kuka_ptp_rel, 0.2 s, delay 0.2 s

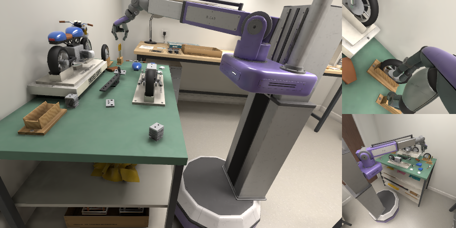R joints 37 94 197 18 -61 -43, 702 -418 1049, -1 -14 -99, 100 -1 -1, 29, tips 15 26 121, 23 71 123, 6 70 122, -9 31 78, -18 32 70. Torso joints 701. Base. Camera 484 810 1201, -11 -87 -48, -99 7 11

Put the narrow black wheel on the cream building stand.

PTP_REL {A1 -1.25, A2 -0.14, A3 29.9, A4 -2.74, A5 1.35, A6 1.03}
GRIP(34.0)
